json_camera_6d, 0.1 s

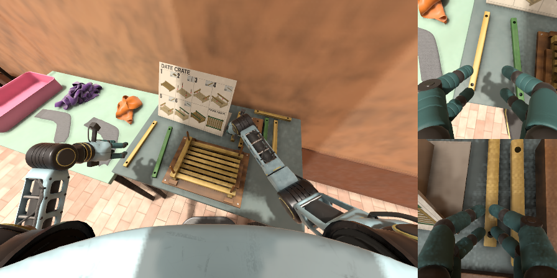R 139 -44 784, 4 5 100, 96 27 -5, 4, tips 19 -10 131, 19 10 131, -19 12 133, -19 -10 131. L -359 35 574, 9 -4 100, 99 13 -8, 37, tips 19 27 131, 19 -27 131, -19 -28 131, -19 27 131. Base. Head 0 57. Camera 1487, 0 -54 -84
{"right": {"position": [0.139, -0.044, 0.784], "rotation": [0.275, -0.961, 0.040, 0.961, 0.272, -0.052], "gripper": 0.004, "thumb": [0.019, -0.010, 0.131], "index": [0.019, 0.010, 0.131], "middle": [-0.019, 0.012, 0.133], "ring": [-0.019, -0.010, 0.131]}, "left": {"position": [-0.359, 0.035, 0.574], "rotation": [0.125, -0.991, -0.047, 0.988, 0.129, -0.082], "gripper": 0.037, "thumb": [0.019, 0.027, 0.131], "index": [0.019, -0.027, 0.131], "middle": [-0.019, -0.028, 0.131], "ring": [-0.019, 0.027, 0.131]}, "base": [0.000, 0.000, 0.000], "head": [-0.001, 1.001]}

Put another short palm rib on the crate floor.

{"right": {"position": [0.168, -0.078, 0.787], "rotation": [0.255, -0.967, 0.003, 0.963, 0.254, -0.093], "gripper": 0.004, "thumb": [0.019, -0.009, 0.131], "index": [0.019, 0.010, 0.131], "middle": [-0.019, 0.010, 0.131], "ring": [-0.019, -0.010, 0.131]}, "left": {"position": [-0.359, 0.035, 0.573], "rotation": [0.125, -0.991, -0.048, 0.988, 0.129, -0.081], "gripper": 0.037, "thumb": [0.019, 0.027, 0.131], "index": [0.019, -0.027, 0.131], "middle": [-0.019, -0.027, 0.131], "ring": [-0.019, 0.027, 0.131]}, "base": [0.000, 0.000, 0.000], "head": [-0.002, 1.001]}
